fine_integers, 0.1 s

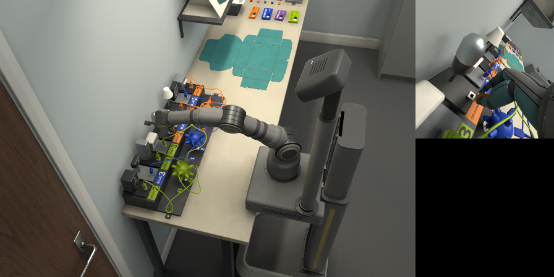R 568 -73 121, 8 0 -100, -1 -100 0, 2, tips 10 29 104, 13 49 106, 6 38 53. Base. Camera -10 1020 1491, 23 -60 -77, -96 -28 -7
56765,-7344,12116,31384,-95,1277,157,987,2935,10429,1318,4917,10562,573,3788,5323,0,0,0

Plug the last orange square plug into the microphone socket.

56396,-7368,12289,31382,-96,1337,0,1389,4582,9881,1616,3270,9912,571,3782,5291,8,-3,-1
